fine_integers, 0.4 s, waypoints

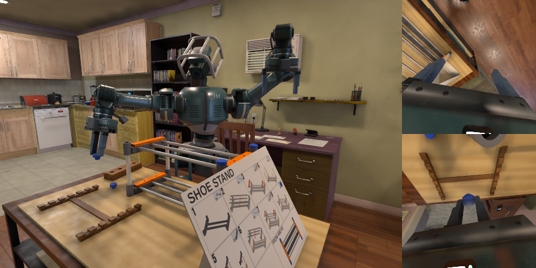R 540 -453 211, 26 -16 -95, 56 83 1, 27. L 508 227 420, 0 1 -100, 10 99 1, 110. Base. Camera 1357 -194 436, -97 13 -20, 13 99 0
54007,-45295,21122,8366,27149,-1174,2672,50814,22706,42011,-1634,-31335,-121,11000,0,0,0

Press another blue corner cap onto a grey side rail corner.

54151,-45151,21103,8376,27172,-1257,0,50992,22899,41866,-1626,-31319,-54,11000,175,156,33
